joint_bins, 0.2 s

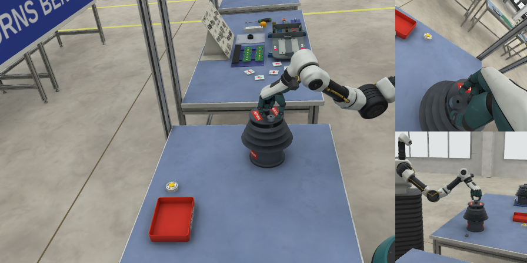R joints 45 25 86 -2 -100 34, 561 -469 229, 0 0 -100, 68 -73 0, 22, tips 15 21 124, 15 73 125, 6 43 74, -10 40 66, -22 39 60. Torso joints 344. Base. Camera 1222 418 923, -32 -77 -56, -88 46 -12

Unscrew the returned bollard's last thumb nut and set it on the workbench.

127 128 128 128 129 129 59 128 128 128 128 128 128 128 128 128 128 128 128 128 128 128 128 128 128 128
